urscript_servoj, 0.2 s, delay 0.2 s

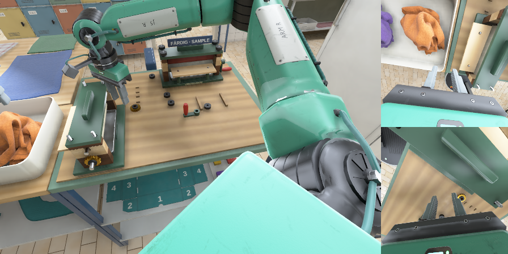R joints 113 40 -112 98 -76 83 -52, 608 -218 159, 1 -4 -100, 96 27 0, 35. L joints 103 13 -89 64 99 -98 20, 706 46 239, 1 0 -100, -51 -86 0, 34. Torso joints 628. Base. Head -44 47. Camera 114 -56 533, 49 -47 -74, -69 -72 0
servoj([1.9695, 0.6977, -1.9496, 1.7141, -1.3248, 1.4430, -0.9001]) # right
rq_move(175) # right
servoj([1.7966, 0.2281, -1.5610, 1.1105, 1.7334, -1.7087, 0.3561]) # left
rq_move(177) # left
set_torso([0.628])
set_base([0.000, 0.000, 0.0000])
set_head([-0.7609, 0.8234])

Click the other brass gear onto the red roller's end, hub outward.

servoj([1.7442, 0.8774, -1.8544, 1.4719, -1.1359, 1.2256, -1.0393]) # right
